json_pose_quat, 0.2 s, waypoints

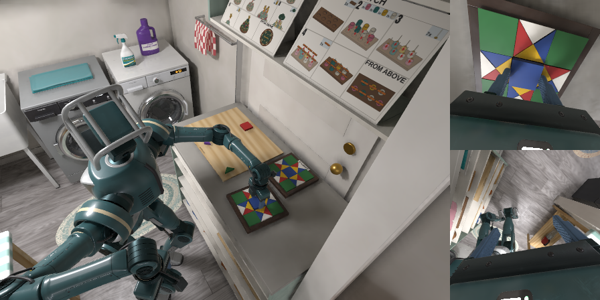R 307 -370 314, 0 0 -100, 0 -100 0, 110. L 545 144 45, 0 0 -100, 59 -81 0, 59. Base. Camera 527 -572 1099, -13 69 -72, 98 19 0
{"right": {"position": [0.307, -0.370, 0.314], "rotation": [0.001, 1.000, 0.000, 0.000], "gripper": 0.110}, "left": {"position": [0.545, 0.144, 0.045], "rotation": [0.001, 0.951, 0.310, 0.001], "gripper": 0.059}, "base": [0.000, 0.000, 0.000]}

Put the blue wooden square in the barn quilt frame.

{"left": {"position": [0.545, 0.144, 0.039], "gripper": 0.057}}
